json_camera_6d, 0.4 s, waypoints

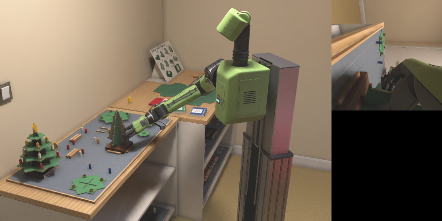R -209 130 1932, -81 44 39, -31 24 -92, 29, tips 14 25 124, 24 69 125, 7 69 125, -10 41 62. Base. Camera 949, -1 -92 -38
{"arm": {"position": [-0.209, 0.130, 1.932], "rotation": [0.496, 0.866, 0.054, -0.310, 0.235, -0.921], "gripper": 0.029, "thumb": [0.014, 0.025, 0.124], "index": [0.024, 0.069, 0.125], "middle": [0.007, 0.069, 0.125], "ring": [-0.010, 0.041, 0.062]}, "base": [0.000, 0.000, 0.000]}

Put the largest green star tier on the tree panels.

{"arm": {"position": [-0.207, 0.130, 1.931], "rotation": [0.505, 0.861, 0.057, -0.311, 0.244, -0.919], "gripper": 0.030, "thumb": [0.015, 0.024, 0.125], "index": [0.024, 0.069, 0.125], "middle": [0.007, 0.069, 0.125], "ring": [-0.010, 0.041, 0.065]}, "base": [0.000, 0.000, 0.000]}
